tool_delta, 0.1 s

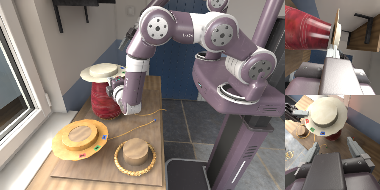R -82 258 884, -48 74 -47, -69 1 72, 94. L -141 331 654, -47 1 88, -1 -100 0, 1. Base. Camera 616, 1 53 85, 100 -2 0

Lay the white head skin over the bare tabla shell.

R500499500500500500500 L501498505500500501499 B500500500
